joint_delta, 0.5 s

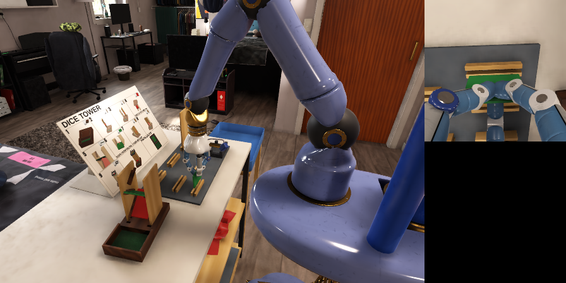R joints -2 29 -12 125 16 28 -83, 430 -46 84, 1 3 -100, 50 87 3, 0, tips 0 -7 146, 6 2 145, -10 6 147. Torso joints 590. Base. Camera 146 595 594, 30 -82 -49, -94 -34 0

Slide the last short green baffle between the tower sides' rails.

R563480499409593682591513t500516490i478489484m524485482
